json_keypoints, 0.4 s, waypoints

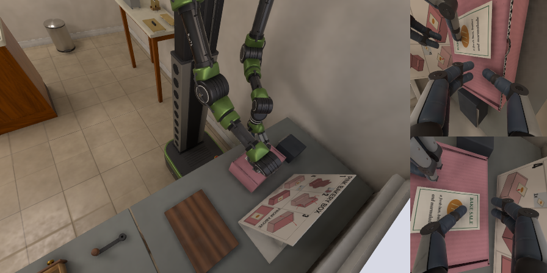R 574 -28 112, 18 64 -75, 91 18 37, 43, tips 0 -30 145, 12 30 147, -12 30 146. L 476 27 105, 67 -4 -74, -74 4 -67, 15, tips 0 15 144, 12 -17 147, -12 -17 146. Base. Camera 698 -589 887, -43 42 -80, 57 81 11
{"right": {"points": [552.7, -104.7, 201.9, 545.1, -33.6, 100.5, 602.5, -22.0, 124.0], "thumb": [0.0, -30.2, 145.5], "index": [11.5, 29.9, 146.6], "middle": [-11.5, 30.0, 146.4]}, "left": {"points": [396.1, 31.6, 194.2, 463.2, 27.5, 93.2, 489.1, 26.0, 116.5], "thumb": [0.0, 15.4, 144.2], "index": [11.5, -16.6, 146.6], "middle": [-11.5, -16.7, 146.3]}, "base": [0.0, 0.0, 0.000]}

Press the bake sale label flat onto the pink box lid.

{"right": {"points": [479.5, -109.6, 195.3, 477.7, -38.5, 91.6, 547.6, -35.6, 119.8], "thumb": [0.0, -42.4, 146.6], "index": [11.5, 29.2, 146.5], "middle": [-11.5, 29.6, 146.3]}, "left": {"points": [396.8, 31.4, 190.9, 460.4, 27.8, 86.9, 493.1, 25.9, 116.2], "thumb": [0.0, 25.2, 147.5], "index": [11.5, -16.7, 146.6], "middle": [-11.5, -16.8, 146.2]}, "base": [0.0, -0.1, 0.000]}
